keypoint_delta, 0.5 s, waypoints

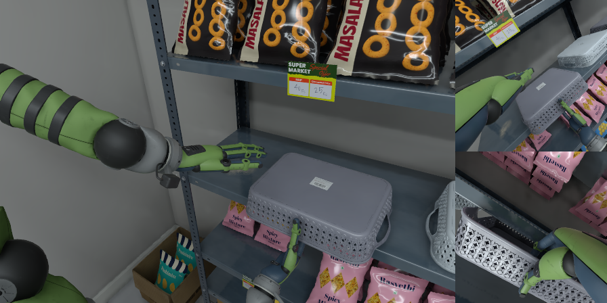R 131 560 555, 29 -87 39, 52 49 70, 19, tips 15 23 147, 23 57 144, 6 57 144. L -43 421 510, 23 96 16, -77 28 -57, 31, tips 62 -122 85, 27 -162 112, 4 -173 119. Camera 606, -4 52 85, 100 7 0

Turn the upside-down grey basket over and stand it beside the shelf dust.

R500500500504504506496496494t500499500i500489500m500489500 L433354510497500501490505498t501500500i500500500m500500500
